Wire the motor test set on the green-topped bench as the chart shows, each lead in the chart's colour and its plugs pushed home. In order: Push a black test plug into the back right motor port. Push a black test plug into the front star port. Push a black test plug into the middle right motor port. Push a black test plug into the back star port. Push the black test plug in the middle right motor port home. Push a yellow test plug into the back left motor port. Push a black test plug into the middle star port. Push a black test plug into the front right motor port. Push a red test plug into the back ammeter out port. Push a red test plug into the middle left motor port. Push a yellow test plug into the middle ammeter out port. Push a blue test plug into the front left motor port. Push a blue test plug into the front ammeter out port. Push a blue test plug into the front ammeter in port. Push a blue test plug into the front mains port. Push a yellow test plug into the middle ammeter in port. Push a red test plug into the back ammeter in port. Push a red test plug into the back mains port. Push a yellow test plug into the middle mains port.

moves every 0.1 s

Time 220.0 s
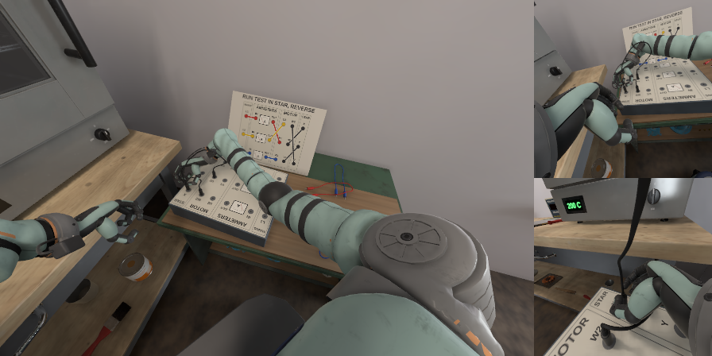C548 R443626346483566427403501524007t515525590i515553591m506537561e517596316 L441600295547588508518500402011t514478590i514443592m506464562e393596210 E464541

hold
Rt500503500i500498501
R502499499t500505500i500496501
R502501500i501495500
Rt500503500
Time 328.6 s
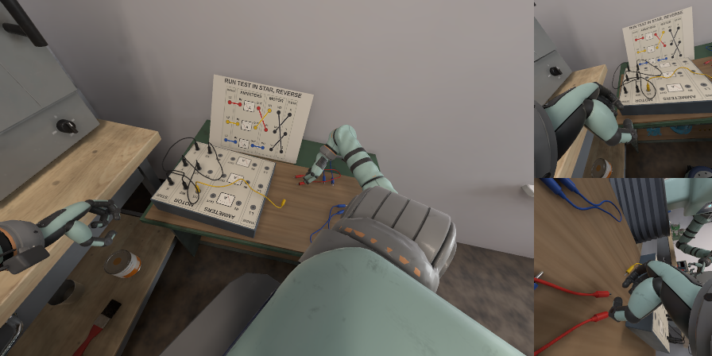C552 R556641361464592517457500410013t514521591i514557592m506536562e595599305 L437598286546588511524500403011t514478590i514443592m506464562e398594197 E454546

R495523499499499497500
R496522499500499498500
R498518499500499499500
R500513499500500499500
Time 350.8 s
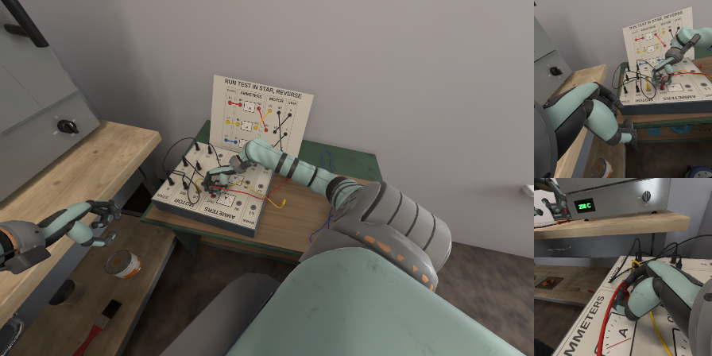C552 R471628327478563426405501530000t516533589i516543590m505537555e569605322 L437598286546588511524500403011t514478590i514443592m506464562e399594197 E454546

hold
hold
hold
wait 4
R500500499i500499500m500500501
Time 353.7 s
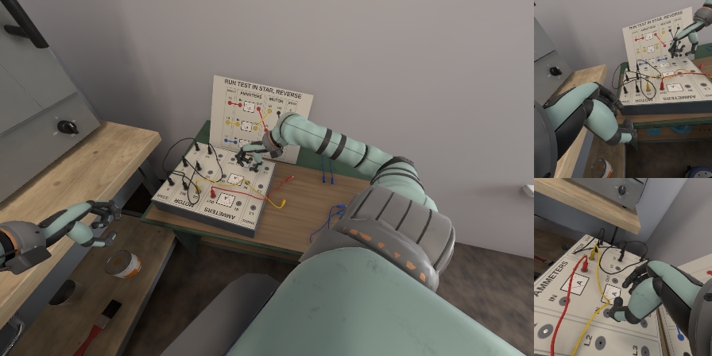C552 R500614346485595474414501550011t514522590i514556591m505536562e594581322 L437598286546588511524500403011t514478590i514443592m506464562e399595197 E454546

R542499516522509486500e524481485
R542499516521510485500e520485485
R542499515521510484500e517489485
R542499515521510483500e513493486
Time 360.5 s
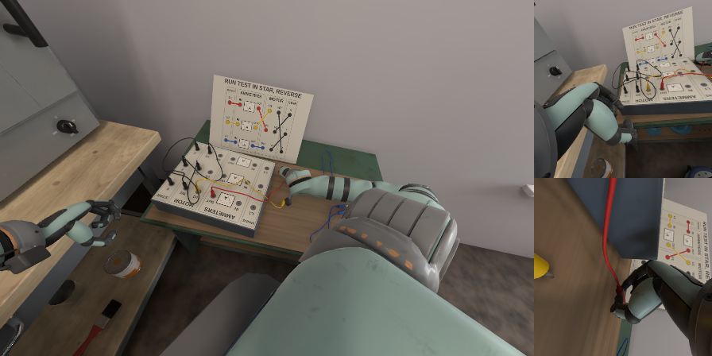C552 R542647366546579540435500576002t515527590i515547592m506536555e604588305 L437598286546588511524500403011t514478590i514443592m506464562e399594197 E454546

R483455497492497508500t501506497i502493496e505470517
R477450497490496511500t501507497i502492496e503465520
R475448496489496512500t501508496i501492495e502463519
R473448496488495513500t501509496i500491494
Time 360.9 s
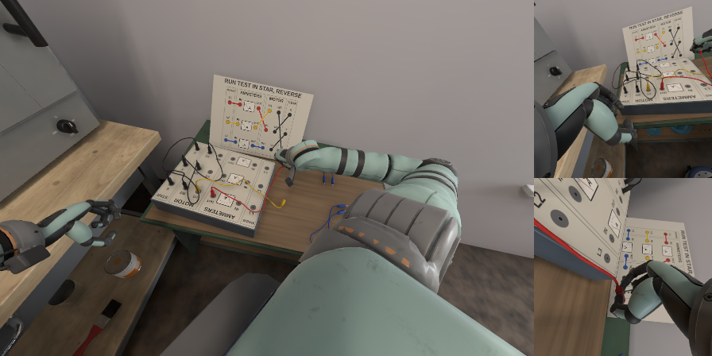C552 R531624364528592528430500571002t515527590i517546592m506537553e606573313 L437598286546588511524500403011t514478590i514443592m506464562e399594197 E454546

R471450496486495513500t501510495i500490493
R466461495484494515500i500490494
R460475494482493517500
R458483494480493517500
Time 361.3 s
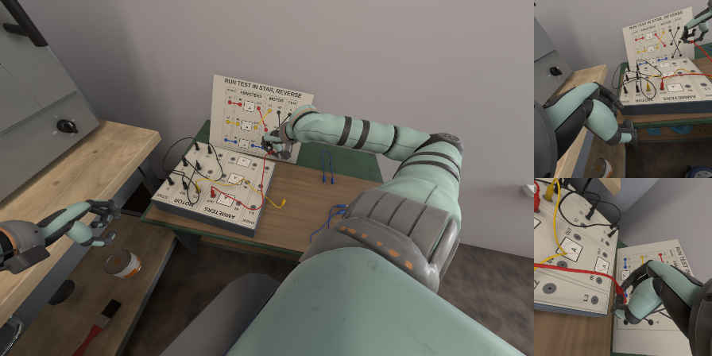C552 R517611362508599509424500565003t514527590i515546593m506537553e602561321 L437598286546588511524500403011t514478590i514443592m506464562e398594197 E454546

R457486495480494517500e480501520
R456488495480494517500e476512520
R457491494479493516500e474519519
R457494494478493516500e471529517
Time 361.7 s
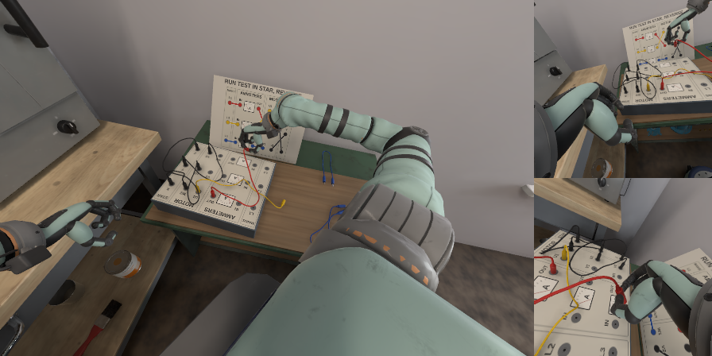C552 R495606358483595473417501556002t514527590i515546593m506537553e592565329 L437598286546588511524500403011t514478590i514443592m506464562e399595197 E454546

R456497494478493516500e466537515
R455499494478493515500e460539513
R455501494478494514500e456538510
R459511493481494512500
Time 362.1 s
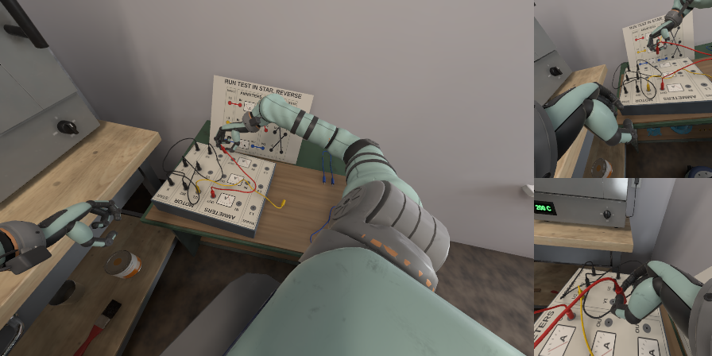C552 R475607355469575441412501547002t514527590i515546593m506537553e576580335 L437598286546588511524500403011t514478590i514443592m506464562e399595196 E454546

R465524493484495509500
R475530495489497506500
R484531496493498504500
R490525496496499503500
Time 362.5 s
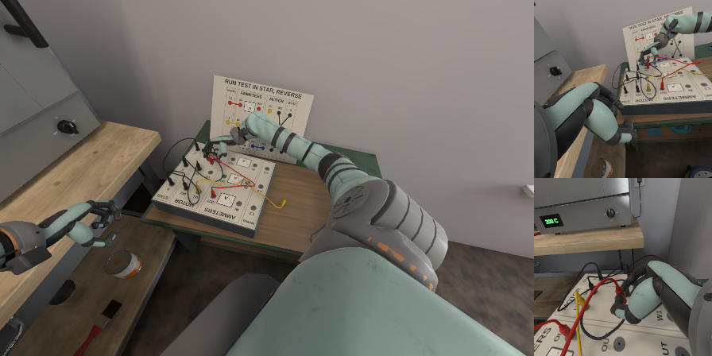C552 R465620353467561428409500542003t514527590i515546593m506537553e562593333 L437598286546588511524500403011t514478590i514443592m506464562e399595196 E454546

R493518497498500502500
R496510498499500501500
hold
Rt502507497i502492495
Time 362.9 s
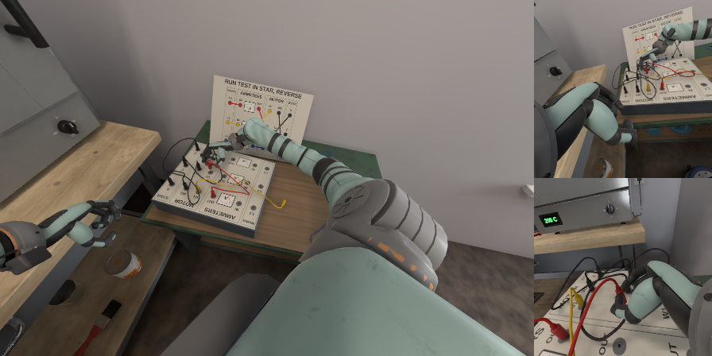C552 R464624353466560427409499542003t514527590i516546593m506537553e559597332 L437598286546588511524500403011t514478590i514443592m506464562e399595196 E454546

Rt502504499i501495497
hold
Rt501504498
hold
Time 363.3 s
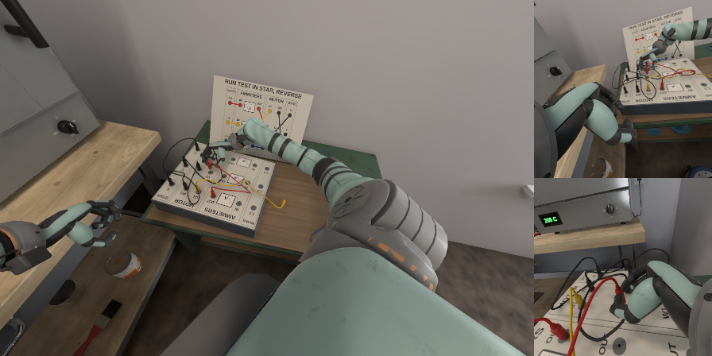C552 R464624353466560428409499542003t515526591i516546592m506537553e559597332 L437598286546588511524500403011t514478590i514443592m506464562e399595196 E454546

hold
hold
hold
R500502500495500503500
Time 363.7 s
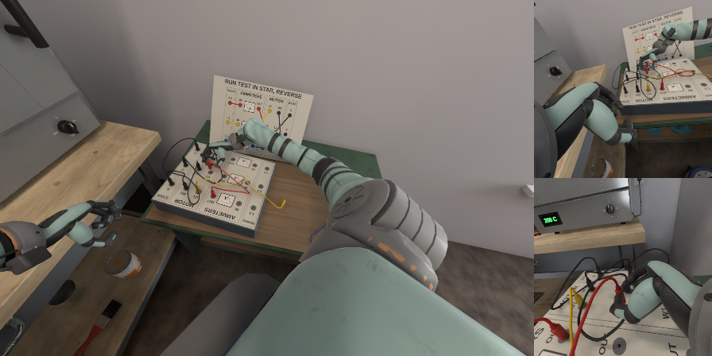C552 R464624353466559427409499542003t516526590i515546592m506537553e559597332 L437598286546588511524500403011t514478590i514443592m506464562e399595196 E454546

R499505501491500507500
R499503501494500505500t500505498i501495497
Rt500507497i501494496
Rt500505498i501495497
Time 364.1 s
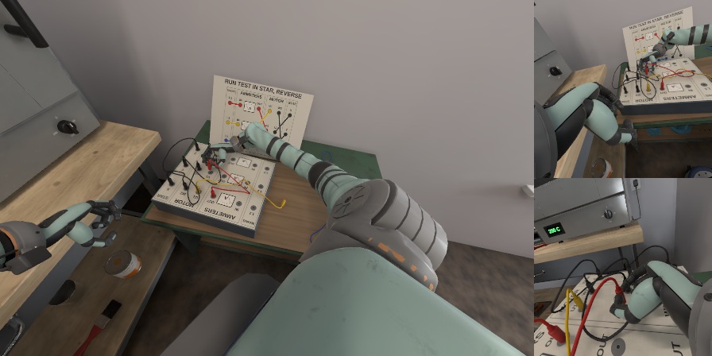C552 R463626354463551423409497542003t515526590i515546592m506537553e556600330 L437598286546588511524500403011t514478590i514443592m506464562e399595196 E454546

hold
hold
R500498499501500501500
R500498499502500501500
R500501498
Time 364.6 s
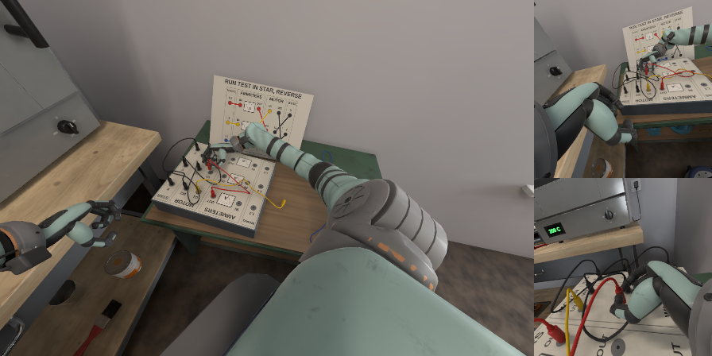C552 R463625354462552423409496542003t515526590i515546592m506537553e556600330 L437598286546588511524500403011t514478590i514443592m506464562e399595196 E454546

R500503498
R500504499
R500503499
hold
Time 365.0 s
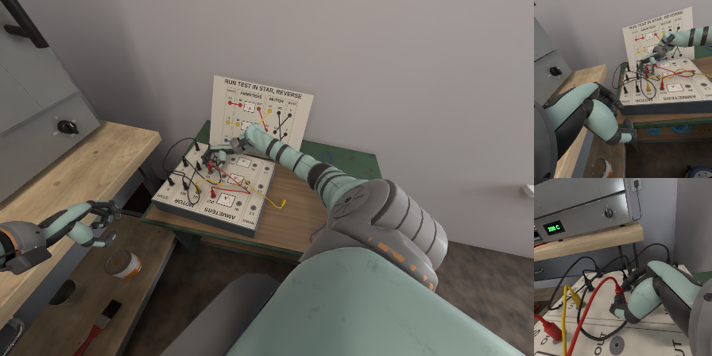C552 R463627354462552424409496542003t515526590i515546592m506537553e555601330 L437598286546588511524500403011t514478590i514443592m506464562e399595196 E454546

hold
hold
R501501499
R501503499t501509496i502492495
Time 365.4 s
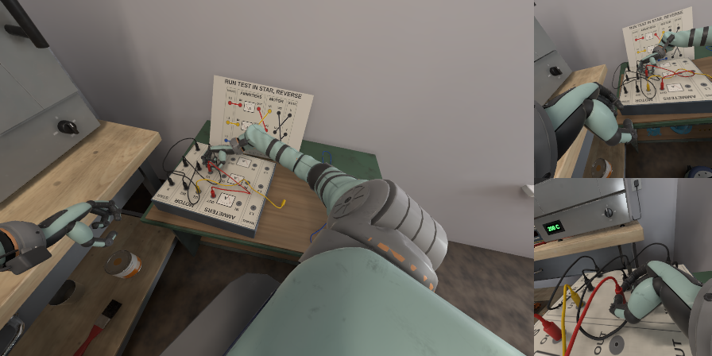C552 R463628354462552424409496542003t515526590i516546592m506537553e555601330 L437598286546588511524500403011t514478590i514443592m506464562e399595197 E454546

R501504499t501513493i503488492m500500501
R501504499t501516492i503486491
R501504498t500517491i502484489m500501500
R501503498t501519489i504483487m500500499
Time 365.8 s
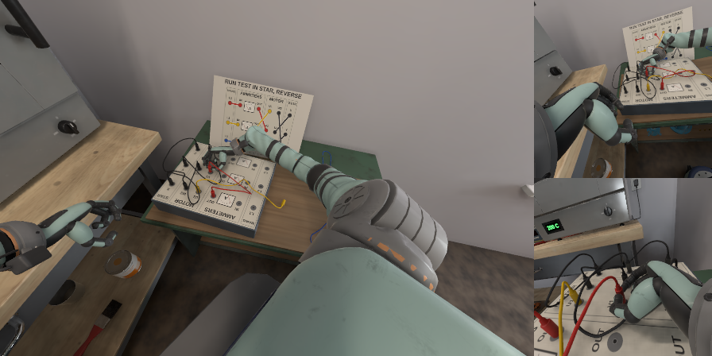C552 R463629354462552424409496542003t516526590i515546592m506537554e555601329 L437598286546588511524500403011t514478590i514443592m506464562e399595197 E454546

hold
R501502499
hold
hold
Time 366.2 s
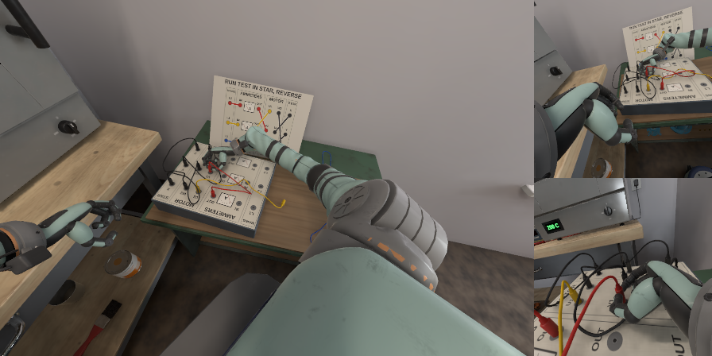C552 R463630354462552424409496542003t516527590i516546592m506538553e555601330 L437598286546588511524500403011t514478590i514443592m506464562e399595197 E454546

R501501499t501517490i504484488
R501500499t500508496i501492495
Rt500499500i501500500
R501499499i500501500
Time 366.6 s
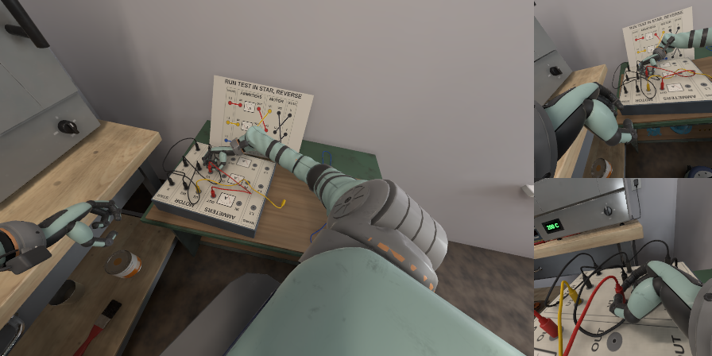C552 R463629354462552424409496542003t516527590i515546592m506538553e555601329 L437598286546588511524500403011t514478590i514443592m506464562e399595197 E454546

R501496498t500498500i500502500
R501492497t500497500i500502500
R501490497t500495500i500504500
R502490497t500497500
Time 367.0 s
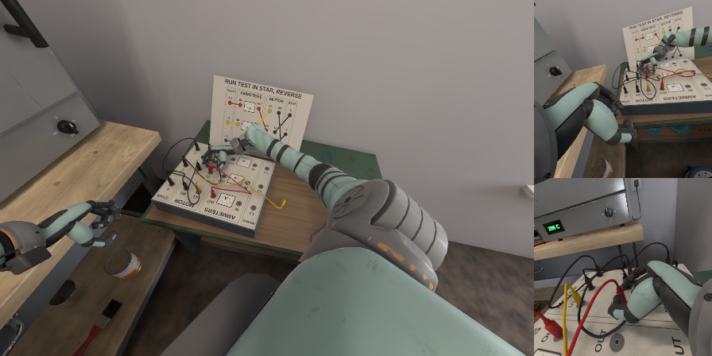C552 R464627353462552424409496542008t517523590i516549592m506538553e556601329 L437598286546588511524500403011t514478590i514443592m506464562e399595196 E454546

R501491498t499500500i500503500m500500501
R500494498t499503500i499503500m500499505
R500496498t499503500i499502499m500498506
Rm500499506
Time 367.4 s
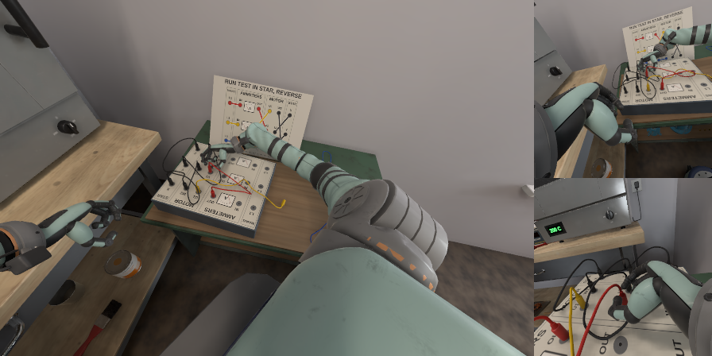C552 R464625353462552424409496542009t516524590i515553592m506536557e557600330 L437598286546588511524500403011t514478590i514443592m506464562e399595196 E454546

Rm500500505
Rt499501500
Rt499502500i500497500m500501503
Rt499505500i500495500
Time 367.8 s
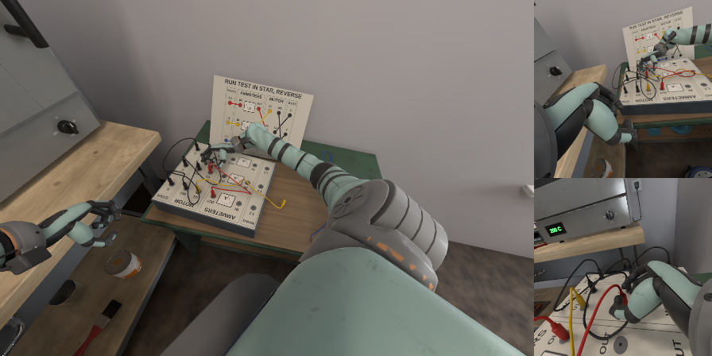C552 R464625353462552424409496542007t515525590i515553592m506536562e557600330 L437598286546588511524500403011t514478590i514443592m506464562e399595196 E454546

Ri501495500
Rt500503500i500496500
Ri500498500
Rt500502500
Rt500500499i500498499
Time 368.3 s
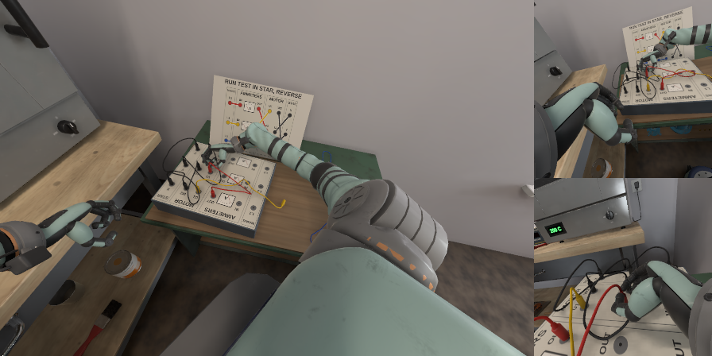C552 R464625353462552424409496542001t514529590i515548592m506537563e557600330 L437598286546588511524500403011t514478590i514443592m506464562e399595196 E454546

Rt501505497i501493497m500500498
Rt500501499i500499499m499500500
Rt501504498i501496498m500500498
Rt501508497i501493496m500500497
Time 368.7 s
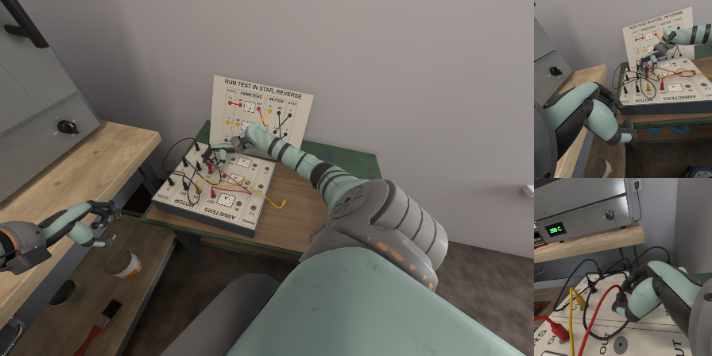C552 R464625353462552424409496542000t515531589i516546591m505537561e557600330 L437598286546588511524500403011t514478590i514443592m506464562e399595196 E454546

R500499499
R500500499t501507497i501494497m500500497
R501501499t500506498m500500497
R501503499t500504498i501496498
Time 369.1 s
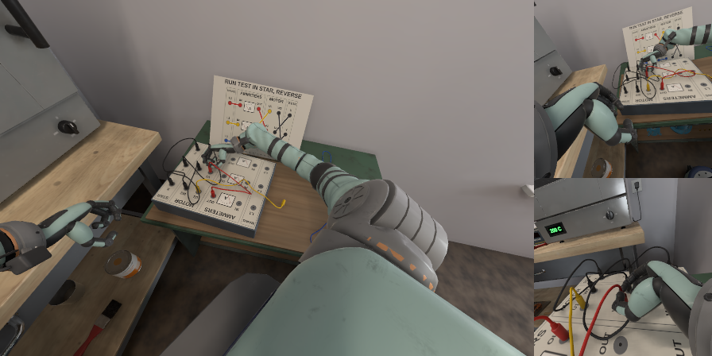C552 R464625353462552424409496542000t515532590i516546591m506537557e557600330 L437598286546588511524500403011t514478590i514443592m506464562e399595197 E454546

R500505498t500503499i501497499m500500497
R500506498t500502499
R500507498
R500508498i500497499
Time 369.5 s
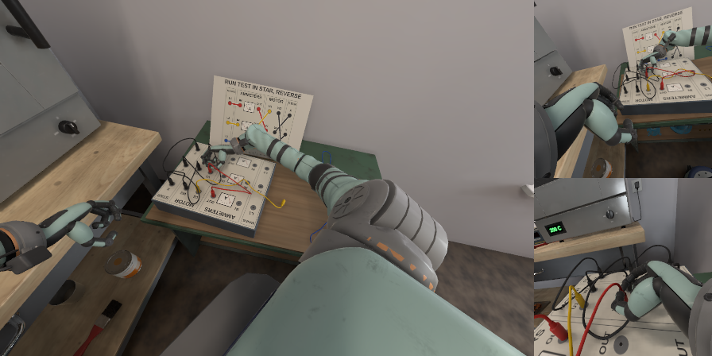C552 R463627353462552424409495542000t516531589i517546591m506537555e556601330 L437598286546588512524500403011t514478590i514443592m506464562e399595197 E454546

R500508498t499504499
R500506497i500496498m500501499
R501506497t499505498i500495498
R501507497t499506498m500501498
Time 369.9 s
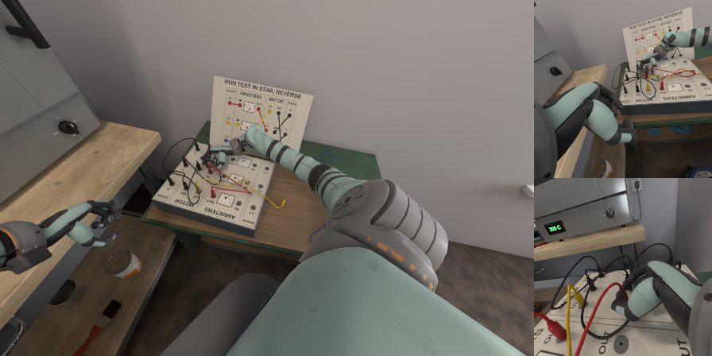C552 R463627353462552424409495542000t516531589i516546590m506538554e556601330 L436598286546588512524500403011t514478590i514443592m506464562e399595197 E454546

R501507498t499507497i501493497
Rt500508497i502492497
Rt500509497
Rt499509497i500492497
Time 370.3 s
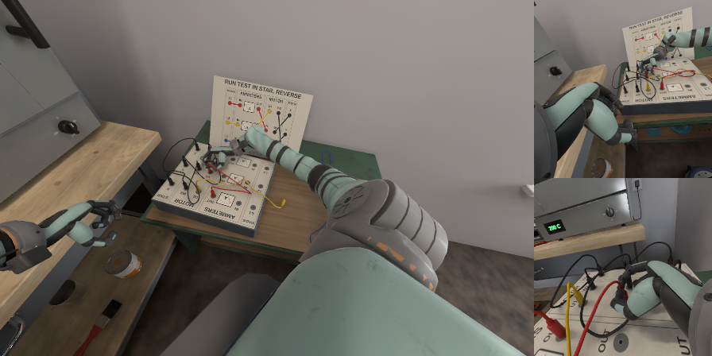C552 R463628353462552424409495542000t518533588i521545590m506538553e556602330 L436598286546588512524500403011t514478590i514443592m506464562e399595197 E454546

hold
hold
R500499500500500500500t498506498i498493496
hold
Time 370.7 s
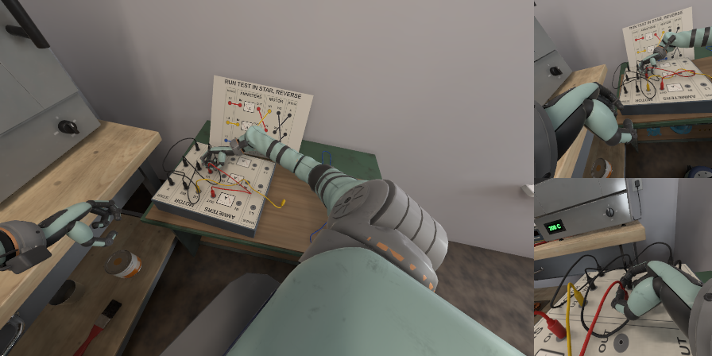C552 R463628353462553424409495542000t517533588i519546591m506538553e556601329 L437598286546588511524500403011t514478590i514443592m506464562e399595197 E454546

hold
hold
hold
R500498499
hold
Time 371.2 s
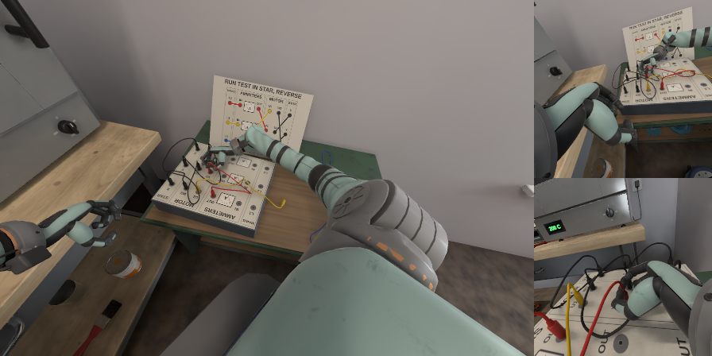C552 R463628352462552424409495542000t517533588i518546591m506538553e556601329 L437598286546588511524500403011t514478590i514443592m506464562e399595197 E454546

hold
hold
R500498499
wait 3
R500500499i499493496
R500503498t499501499i499496497m500499503
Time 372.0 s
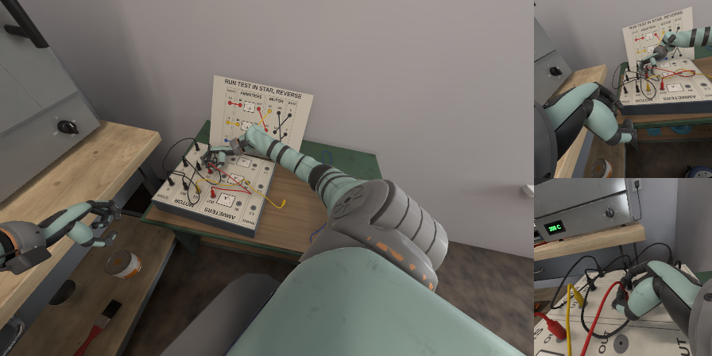C552 R463628352462552424409495542000t516533588i518546591m506538553e556601329 L437598286546588511524500403011t514478590i514443592m506464562e399595197 E454546

R501505498t498494503i497505500m500500505
R501505498t498490503i497510501m500498507
Rt497489503i497511501m500500505
Rt498492501i498509501m500500505
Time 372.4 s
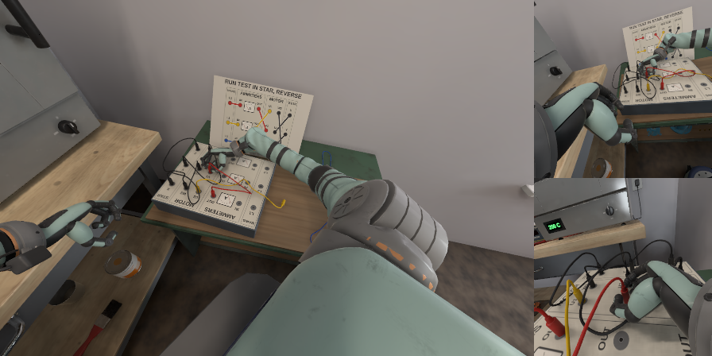C552 R463629352462553424409495542005t515527591i515552591m506537559e556602329 L437598286546588511524500403011t514478590i514443592m506464562e399595197 E454546

Rt499497500i499503500m500500503
hold
Ri500498500
Ri500499500
